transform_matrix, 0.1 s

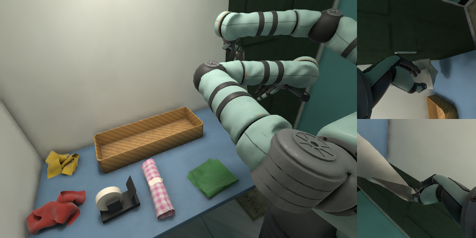R 605 -84 1153, 3 -87 -49, 97 14 -20, 0, tips 14 41 102, 18 50 105, 4 42 104. L 465 -86 1004, 46 41 -79, -72 69 -7, 28, tips 13 -19 105, 18 -60 105, 4 -60 105. Base. Camera -24 461 1370, 77 -30 -56, -41 -91 -8
right matrix: -0.248 0.968 0.025 0.605 0.468 0.143 -0.872 -0.084 -0.848 -0.205 -0.489 1.153; gripper: 0.000; thumb: 0.014 0.041 0.102; index: 0.018 0.050 0.105; middle: 0.004 0.042 0.104
left matrix: -0.520 -0.718 0.463 0.465 -0.596 0.693 0.406 -0.086 -0.612 -0.065 -0.788 1.004; gripper: 0.028; thumb: 0.013 -0.019 0.105; index: 0.018 -0.060 0.105; middle: 0.004 -0.060 0.105
base: 0.000 0.000 0.000

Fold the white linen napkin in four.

right matrix: -0.248 0.968 0.025 0.605 0.468 0.143 -0.872 -0.084 -0.848 -0.204 -0.489 1.153; thumb: 0.014 0.047 0.100; index: 0.017 0.044 0.103; middle: 0.004 0.041 0.104
left matrix: -0.509 -0.716 0.478 0.480 -0.582 0.695 0.422 -0.098 -0.634 -0.063 -0.771 1.002; index: 0.018 -0.059 0.105
